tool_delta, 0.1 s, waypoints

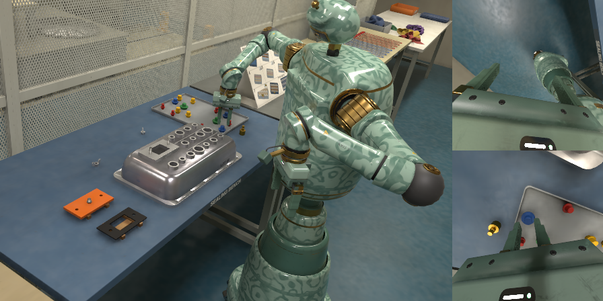R 107 789 1675, 1 100 0, -100 1 -1, 27. L 240 628 928, 0 100 0, -22 0 98, 110. Base. Camera 839, 7 48 87, 99 -15 0

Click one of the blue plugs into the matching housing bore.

R499501506499500500500 L500500500500500500500 B501500500
